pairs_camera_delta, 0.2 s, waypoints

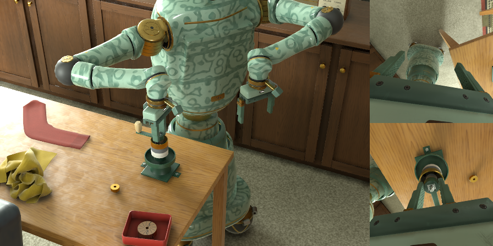R -83 38 1851, 2 81 58, -46 52 -72, 31. L 242 -30 1960, 1 80 59, -87 29 -39, 110. Camera 1268, -1 -81 -59

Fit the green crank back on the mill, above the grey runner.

R: position x=+0 y=+0 z=-1 rotation rx=+0.1 ry=+0.0 rz=+0.1 grip=+15
